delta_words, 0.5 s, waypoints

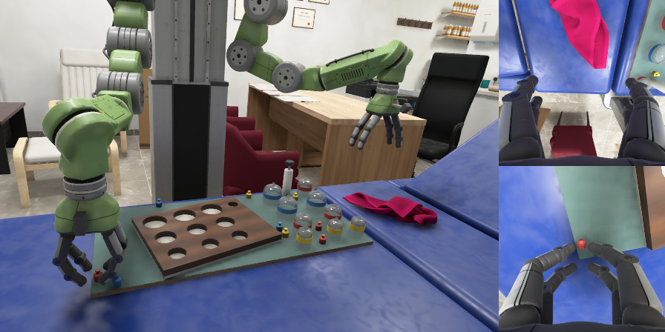R -242 386 473, 0 100 0, 98 0 19, 18, tips 18 -17 146, 18 17 147, -18 17 147, -18 -17 147. L 406 248 965, 0 100 0, -92 0 -38, 126, tips 18 74 147, 18 -74 147, -18 -74 147, -18 74 147. Base. Camera 1134, 3 34 94, 100 -7 0

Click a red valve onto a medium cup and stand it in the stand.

R down 9 near 1 tipaway 0 close 16t500510500i500496499m500490500r500510500 L right 0 B500500500
